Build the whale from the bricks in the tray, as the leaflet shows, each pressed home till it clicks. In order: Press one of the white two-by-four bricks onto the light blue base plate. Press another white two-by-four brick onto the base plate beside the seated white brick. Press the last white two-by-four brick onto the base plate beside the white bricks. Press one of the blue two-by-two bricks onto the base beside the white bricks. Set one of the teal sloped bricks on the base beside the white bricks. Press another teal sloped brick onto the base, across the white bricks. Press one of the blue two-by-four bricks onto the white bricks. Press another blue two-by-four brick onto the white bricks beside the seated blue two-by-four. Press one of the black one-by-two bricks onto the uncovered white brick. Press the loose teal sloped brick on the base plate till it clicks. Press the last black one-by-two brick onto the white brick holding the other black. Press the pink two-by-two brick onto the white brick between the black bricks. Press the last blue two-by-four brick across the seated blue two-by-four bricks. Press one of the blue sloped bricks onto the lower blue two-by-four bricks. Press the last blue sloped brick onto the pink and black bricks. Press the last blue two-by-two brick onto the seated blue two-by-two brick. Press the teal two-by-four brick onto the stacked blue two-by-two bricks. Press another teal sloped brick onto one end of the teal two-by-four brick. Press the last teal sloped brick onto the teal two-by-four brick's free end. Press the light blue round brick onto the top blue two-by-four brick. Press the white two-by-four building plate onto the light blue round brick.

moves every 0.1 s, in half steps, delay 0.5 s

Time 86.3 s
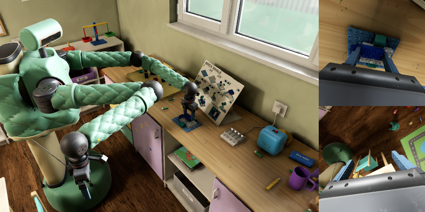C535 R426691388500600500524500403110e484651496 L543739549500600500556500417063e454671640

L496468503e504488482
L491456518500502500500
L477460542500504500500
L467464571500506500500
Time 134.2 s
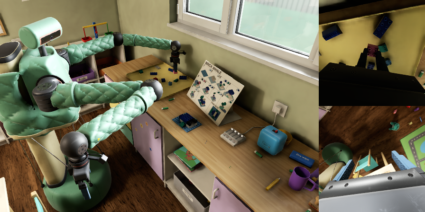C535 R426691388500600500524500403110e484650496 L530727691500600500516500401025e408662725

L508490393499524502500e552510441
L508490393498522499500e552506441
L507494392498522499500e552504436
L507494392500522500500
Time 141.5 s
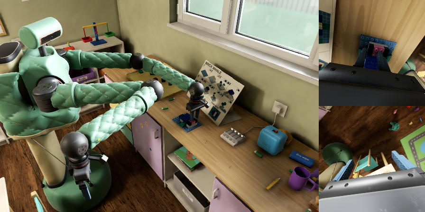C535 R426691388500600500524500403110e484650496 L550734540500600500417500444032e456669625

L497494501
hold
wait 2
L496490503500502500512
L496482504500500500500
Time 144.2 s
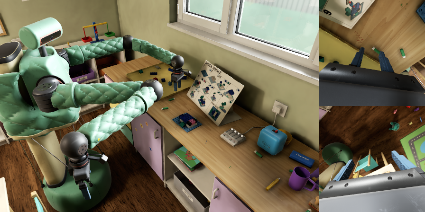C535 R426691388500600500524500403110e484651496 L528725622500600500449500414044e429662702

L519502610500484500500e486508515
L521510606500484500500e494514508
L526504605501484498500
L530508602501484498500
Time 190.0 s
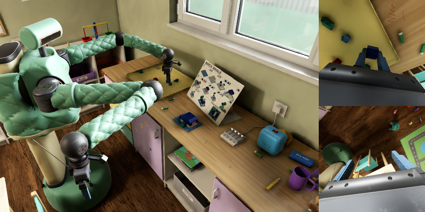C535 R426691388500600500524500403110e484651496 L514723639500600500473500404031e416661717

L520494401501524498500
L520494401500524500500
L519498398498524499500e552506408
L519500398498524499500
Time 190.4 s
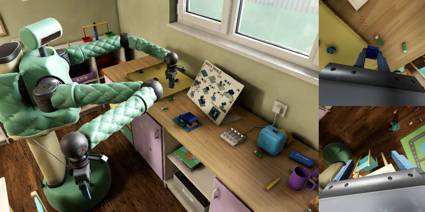C535 R426691388500600500524500403110e484651496 L519721617500600500455500410031e429660703

L521500403499524497500
L520504401501526498500
L519508402501524498500e540514397
L518512404498524499500e534514399
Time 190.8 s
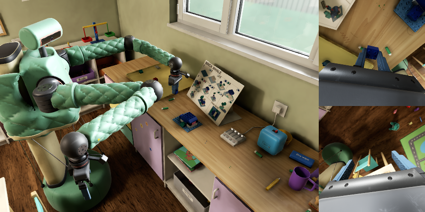C535 R426691388500600500524500403110e484651496 L524721595499600500440500420031e440660685

L516514423498520499500
L508520448500514500500
L503516475501508498500
L500504491
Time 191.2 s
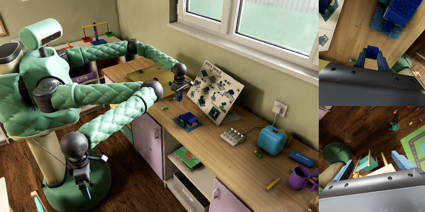C535 R426691388500600500524500403110e484651496 L529722573500600500426500433031e448661667

L497496501498500499500
hold
hold
L500510500
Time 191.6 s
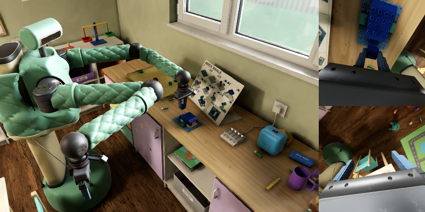C535 R426691388500600500524500403110e484651496 L533726558499600500418500443031e452664655

L500524500
L497528501
L497522501
L497520501
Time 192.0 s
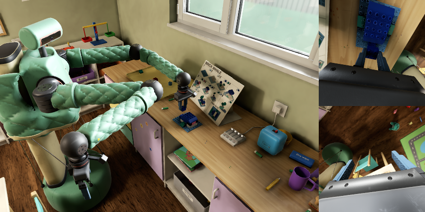C535 R426691388500600500524500403110e484651496 L533726557500600500418500443031e452664655

L497518501
L500514500
L500512500e506510479
L497510501
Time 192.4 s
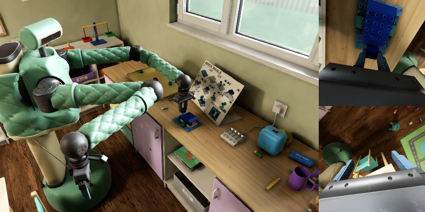C535 R426691388500600500524500403110e484651496 L533732557500600500418500443031e452667655

L497506501
L497504501500502500500
L497506501
L497508501
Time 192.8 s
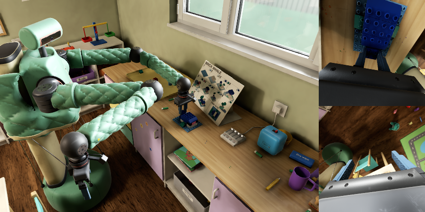C535 R426691388500600500524500403110e484651496 L533736557500600500418500443031e452669654

L497514501
L497516501
L497514501
L497508501
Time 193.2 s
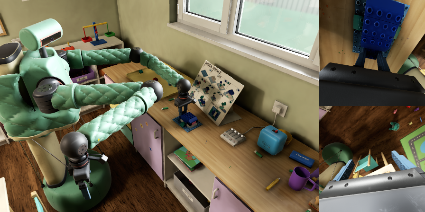C535 R426691388500600500524500403110e484651496 L533738557500600500417500444031e452670654

L497502501
L497500501
hold
hold
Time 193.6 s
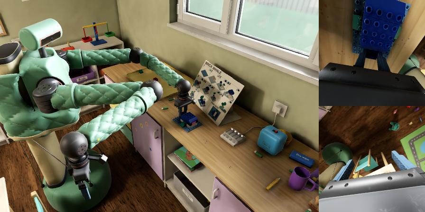C535 R425691388500600500524500403110e484651496 L533739557500600500417500444031e452670654

L496500500500500500540
L496500500500500500540
L497500501500500500540
L497498501500500500531
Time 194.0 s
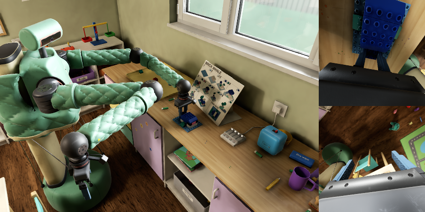C535 R426691388500600500524500403110e484651496 L533739557500600500417500444031e452670654

hold
hold
hold
hold
L497494501
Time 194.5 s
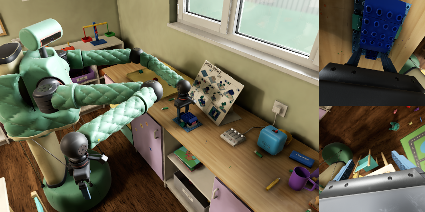C535 R426691388500600500524500403110e484651496 L533739557500600500417500444071e452671654

L497482501
L497466501
L499452502
L495448506500502500500e502478492
L483450525500510500500
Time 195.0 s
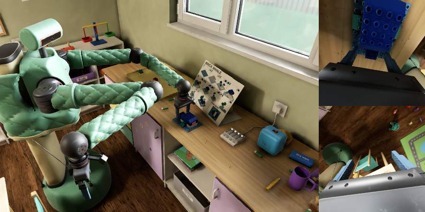C535 R426691388500600500524500403110e484651496 L533739557500600500417500444076e452671654

L469458549500520500500
L454472575500528500500
L446478587500532500500e474496585
L441484592499534502500e465498590
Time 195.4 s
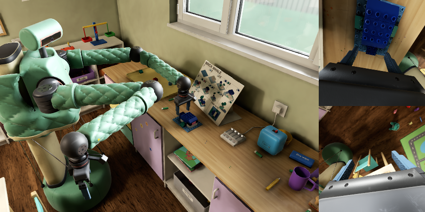C535 R426691388500600500524500403110e484650496 L533731557500600500417500445076e452666655

L441488593499536502500e463502589
L441488592500534500500e460502585
L440496595502534501500e454506584
L441498593501536503500e451506581
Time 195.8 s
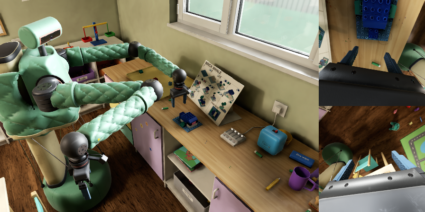C535 R426691388500600500524500403110e484651496 L524724571501600500408501461076e446662671

L443498592499536502500e448508579
L442500594500534500500e444508577
L440502595502534501500e440508575
L441502592501534503500e438504572
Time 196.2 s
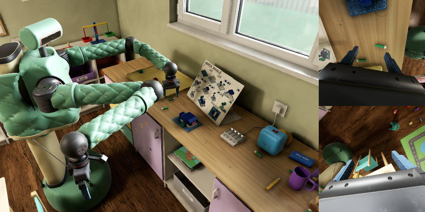C535 R426691388500600500524500403110e484651496 L511723591501600500401501486076e436661693

L441504592499534502500
L442506590500534500500
L443508592500534500500
L444510591500534500500e430506557
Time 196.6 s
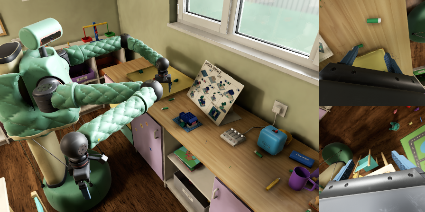C535 R426691388500600500524500403110e484651496 L499723611501600500401501513076e422661711

L443516588501532503500
L444520586501532503500
L449526580500530500500
L464528558500524500500
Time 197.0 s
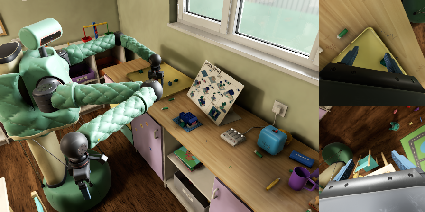C535 R426691388500600500524500403110e484651496 L486725631501600500408501538076e405662727

L478528536500516500500
L489516513500508500500
hold
hold
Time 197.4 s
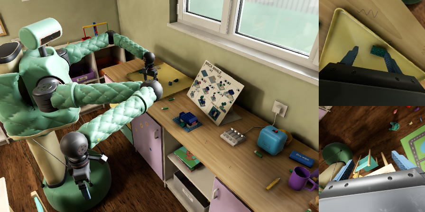C535 R426691388500600500524500403110e484651496 L475730649500600500420500559076e387664739

hold
L498504499
L500512500
L499518502e509506495
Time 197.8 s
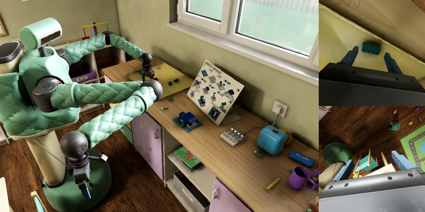C535 R426691388500600500524500403110e484651496 L472734653500600500424500566076e382666742

L499522502500502500500
L498526499
L498526499
L498524499
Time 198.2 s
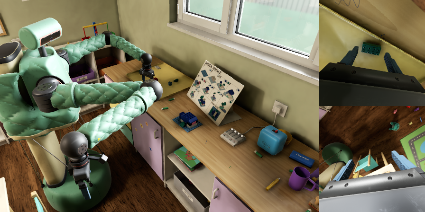C535 R426691388500600500524500403110e484651496 L472735653500600500424500565076e382667742

L498518499
L497510501
L497502501
hold
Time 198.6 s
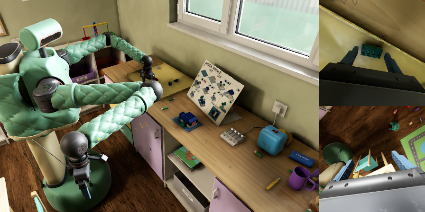C535 R426691388500600500524500403110e484652496 L472741653500600500425500566076e383668741

hold
L498498499500500500460
L498498499500500500460
L497498501500500500460
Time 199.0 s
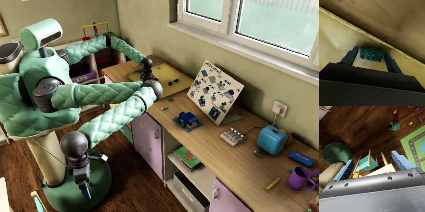C535 R426691388500600500524500403110e484652496 L472744653500600500425500566076e383670741

L497496501500500500490
L498482499500500500490
L500456500501500498490
L505438489501494498500e514474494
L514436471500482500500
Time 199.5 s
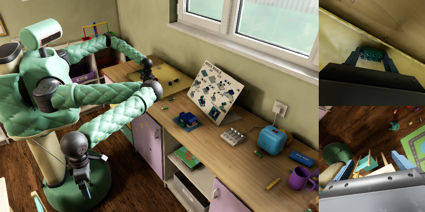C535 R426691388500600500524500403110e484652496 L472744653500600500425500566063e383670741

L529442450499474502500
L543454430500468500500
L552462417500466500500
L552468412500466500500e593490434
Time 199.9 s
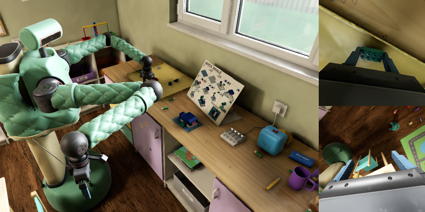C535 R426691388500600500524500403110e484651496 L472737653501600500424500565063e383667741

L551474409500466500500e591492429
L551480411501466498500e585498428
L553484410499466497500e584502421
L555484411499466497500e577500420
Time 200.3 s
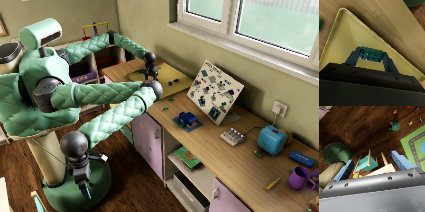C535 R426691388500600500524500403110e484651496 L482727639500600500411500546063e397663733

L552488412500466500500e575504416
L554490409500466500500e573506411
L552490412499466497500e566502412
L552492412499466497500e563506408
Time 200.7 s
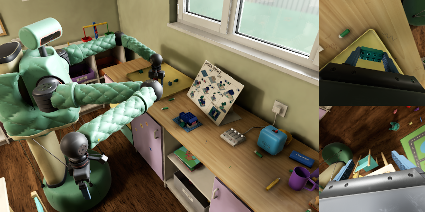C535 R426691388500600500524500403110e484651496 L494722619500600500402500521063e416661718

Re502504514 L552492412499468497500e558506406
L552498412498466499500e554506404
L552502412498466499500
L556500409501466498500
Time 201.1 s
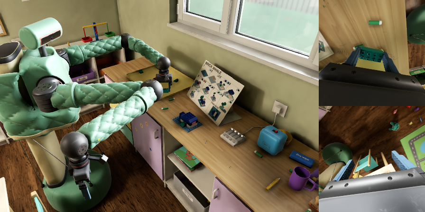C535 R426691388500600500524500403110e484651496 L506721599499600500400499495063e431660700

L551506414501468498500
L548512417499468497500e539516394
L541518431499472497500
L527520455499480497500
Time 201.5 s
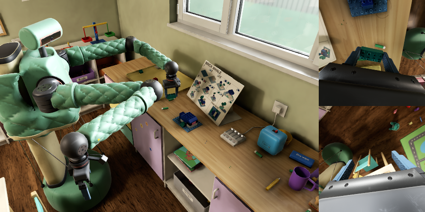C535 R426691388500600500524500403110e484651496 L519721580499600500405499470063e442660680

L512518479498488499500
L504508496
hold
L497496501501500498500
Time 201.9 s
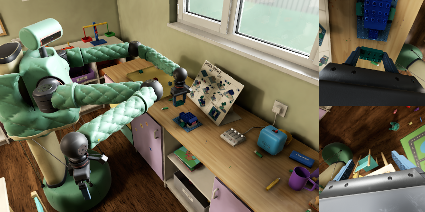C535 R426691388500600500524500403110e484650496 L530723562500600500414500448063e450661660

hold
hold
L497502501
L497510501
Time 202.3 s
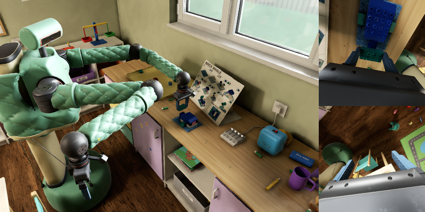C535 R426691388500600500524500403110e484650496 L532726559500600499417500444063e451664657

L497516501
L497516501
L497514501
L497512501
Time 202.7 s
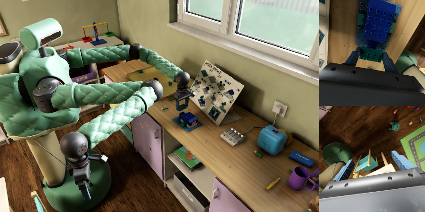C535 R426691388500600500524500403110e484650496 L532727559500600500417500444063e451664657

L497510501
L497506501
L497506501
L497506501
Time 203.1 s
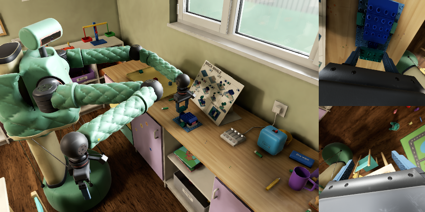C535 R426691388500600500524500403110e484650496 L532731559500600500417500444063e451666657

L497506501
L497508501
L497510501e504512484
L497508501e504510484
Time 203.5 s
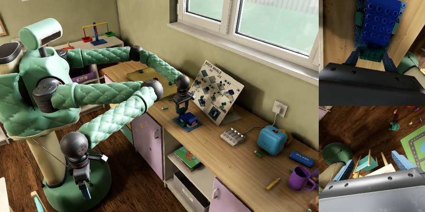C535 R426691388500600500524500403110e484650496 L532733559500600500417500444063e451668657

L497504501e503510486
Re501518507 L497500501e506508483
hold
hold
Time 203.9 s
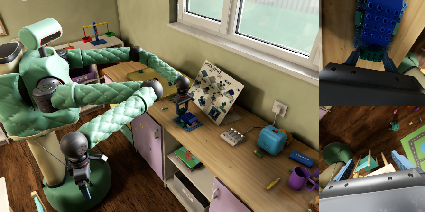C535 R426691388500600500524500403110e484650496 L532734559500600500417500444063e451668656

L497498501500500500500
hold
L496500503500500500510
hold
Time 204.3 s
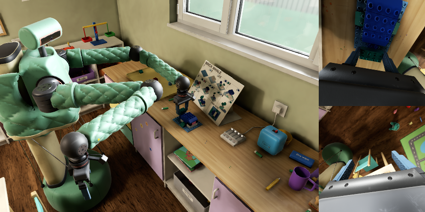C535 R426691388500600500524500403110e484651496 L532734559500600500417500444063e451667656

hold
hold
L499492502
L497476501
L497460505
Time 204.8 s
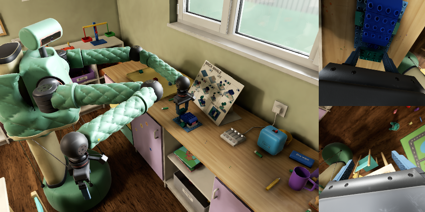C535 R426691388500600500524500403110e484651496 L532734559500600500417500444066e451667656

L498454530500498500500
L498460559500496500500
L497468588500494500500e485488553
L496478603500494500500e481490562
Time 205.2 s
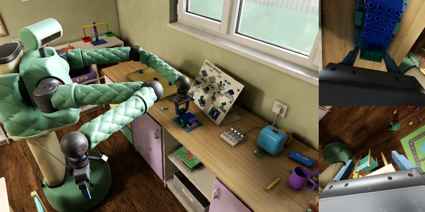C535 R426691388500600500524500403110e484651496 L532733559500600500417500444073e451667657

L499484606500494500500e475502564
L497490606500494500500e476506562
L497492606500494500500e475506559
L498494608500492500500e471508559
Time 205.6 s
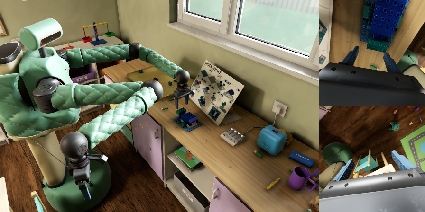C535 R426691388500600500524500403110e484651496 L532725570500600500419500441073e448663666

L498496608499492502500e473510556
L497496610499494502500e469508554
L497498606500494500500e468508551
L498500608501494498500e470508548
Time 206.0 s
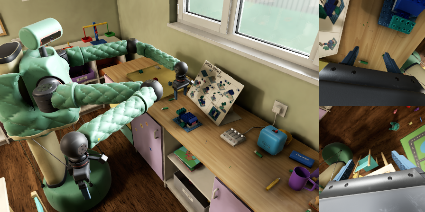C535 R426691388500600500524500403110e484651496 L531723593500600500422500438073e441661683

L498502608500494500500e472510544
L498500608500494500500e471510541
L496502607500492500500e472508539
L496504607500492500500
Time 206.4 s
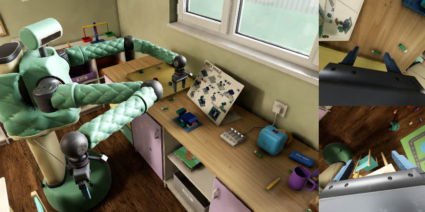C535 R426691388500600500524500403110e484651496 L531723617500600500425500434073e433661697

L498506608502494501500
L499510606502494501500
L497512606500494500500e476510526
L496514607500492500500
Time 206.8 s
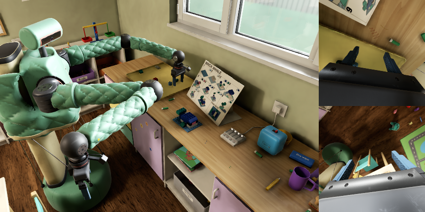C535 R426691388500600500524500403110e484651496 L531724640500600500428500430073e424661709

L496516603501492498500
L498524595501494498500
L499526566500496500500
L498526539e502516496
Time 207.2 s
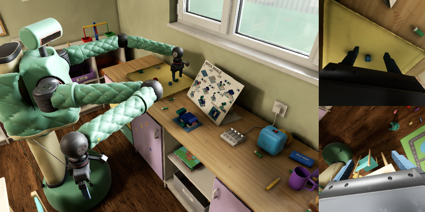C535 R426691388500600500524500403110e484651496 L530727663499600500432500427073e415663718

L498516517500498500500e509512491
L497502505e509506491
hold
hold
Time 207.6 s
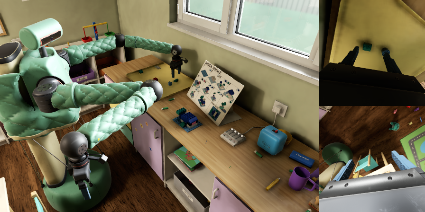C535 R425691388500600500524500403110e484651495 L530732683500600500435500424073e410666723

L498502499500500500471
L498510499
L497518501
L497524501501502498500
